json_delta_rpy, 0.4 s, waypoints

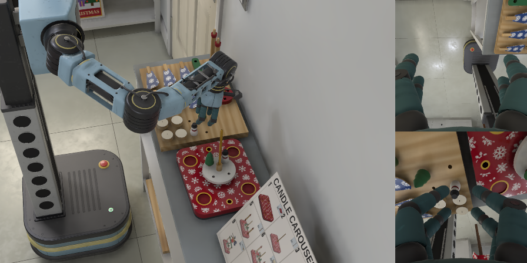R 467 -280 131, -19 3 -98, -20 -98 1, 30, tips 19 -23 131, 19 23 131, -19 23 131, -19 -23 131. L 402 255 320, 0 0 -100, 0 -100 0, 112, tips 19 66 131, 19 -66 131, -19 -66 131, -19 66 131. Base. Camera 125 -1450 1475, 17 63 -76, 97 -22 4

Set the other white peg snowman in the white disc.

{"right": {"position": {"x": -7.1, "y": 14.4, "z": -70.0}, "rotation": {"roll": 0.8, "pitch": 0.8, "yaw": -2.0}, "thumb": {"thumb_x": 0.0, "thumb_y": 0.1, "thumb_z": 0.0}, "index": {"index_x": 0.0, "index_y": -0.1, "index_z": 0.0}, "middle": {"middle_x": 0.0, "middle_y": 0.3, "middle_z": 0.3}, "ring": {"ring_x": 0.0, "ring_y": 0.1, "ring_z": -0.1}}, "left": {"position": {"x": 0.2, "y": -0.4, "z": 0.0}, "rotation": {"roll": 0.0, "pitch": -0.1, "yaw": 0.0}}, "base": {"forward": -0.2, "left": 0.0, "turn_left": 0.0}}
